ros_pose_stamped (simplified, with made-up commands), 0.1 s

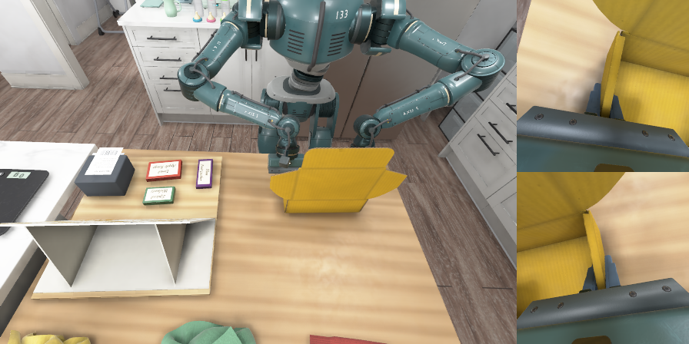R 506 -67 26, 46 4 -89, 10 -100 1, 9. L 479 157 21, 45 4 -89, 9 -100 0, 9. Base. Camera 954 -128 660, -64 -4 -77, -7 100 2
right_pose: {position: {x: 0.5057, y: -0.0668, z: 0.0259}, orientation: {x: -0.971, y: -0.047, z: -0.236, w: 0.009}}
right_gripper: {position: 0.0093}
left_pose: {position: {x: 0.4790, y: 0.1567, z: 0.0214}, orientation: {x: -0.972, y: -0.046, z: -0.230, w: 0.009}}
left_gripper: {position: 0.0093}
base: {forward: 0.0000, left: 0.0000, turn_left: 0.000}

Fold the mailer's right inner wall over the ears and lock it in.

right_pose: {position: {x: 0.5008, y: -0.0663, z: 0.0030}, orientation: {x: -0.972, y: -0.049, z: -0.230, w: 0.006}}
right_gripper: {position: 0.0077}
left_pose: {position: {x: 0.4789, y: 0.1575, z: 0.0104}, orientation: {x: -0.970, y: -0.045, z: -0.239, w: 0.010}}
left_gripper: {position: 0.0079}
base: {forward: -0.0001, left: 0.0000, turn_left: 0.000}
